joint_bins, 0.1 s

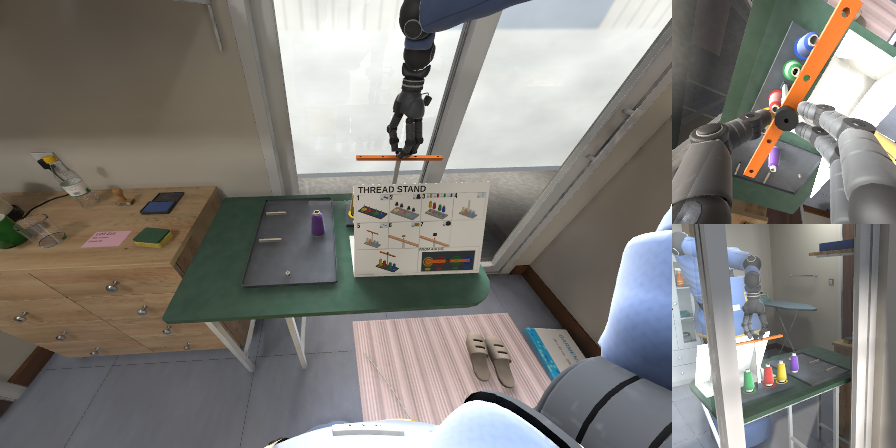R joints 139 33 -146 92 -64 39 -56, 819 -379 305, 0 0 -100, -97 -23 0, 32, tips 0 -28 177, 15 27 178, -15 26 178. Torso joints 616. Base. Camera 138 -22 638, 72 -14 -68, -19 -98 0

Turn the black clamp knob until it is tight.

128 127 127 128 128 129 90 53 128 128 128 128 128 128 128 128 128 127 128 128 128
